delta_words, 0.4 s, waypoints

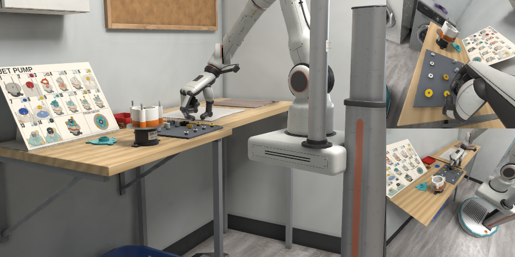R 9 295 1810, -2 100 -1, -86 -2 -50, 10, tips 24 44 155, 25 90 157, 9 61 106, -14 57 94, -30 55 84. Base. Camera 1174, 0 18 98, 100 2 0

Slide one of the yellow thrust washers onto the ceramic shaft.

R down 14 close 1t500500500i500499500m499500500r500500499l501500500 B500500500
